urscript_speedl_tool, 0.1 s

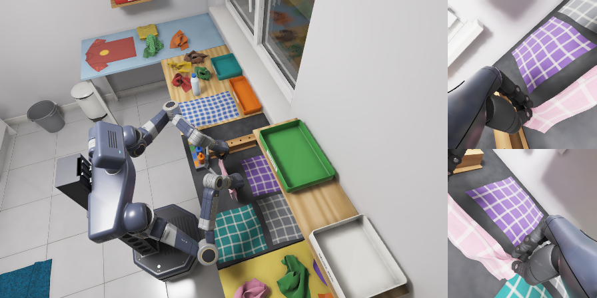R -14 1187 582, 1 100 1, 83 -2 55, 0, tips 14 30 124, 23 45 124, 6 45 125, -10 43 56, -22 42 51. L -72 1188 761, 1 100 1, -97 1 -24, 0, tips 16 -36 123, 23 -48 125, 6 -44 124, -10 -43 56, -22 -42 51. Base. Camera 1338, -5 82 57, 100 6 0

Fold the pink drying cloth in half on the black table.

speedl(in_tool([-0.011, -0.010, 0.016, 0.01, 0.00, -0.08]), a=5) # right
rq_move(255) # right
set_thumb([0.000, 0.000, 0.000]) # right
set_index([0.000, 0.000, 0.000]) # right
set_middle([0.000, 0.000, 0.000]) # right
set_ring([0.000, 0.000, 0.000]) # right
set_little([0.000, 0.000, 0.000]) # right
speedl(in_tool([0.007, 0.003, 0.016, -0.01, 0.01, 0.17]), a=5) # left
rq_move(255) # left
set_thumb([0.000, 0.000, 0.000]) # left
set_index([0.000, 0.000, 0.000]) # left
set_middle([0.000, 0.000, 0.000]) # left
set_ring([0.000, 0.000, 0.000]) # left
set_little([0.000, 0.000, 0.000]) # left
set_base([0.000, 0.000, 0.00])
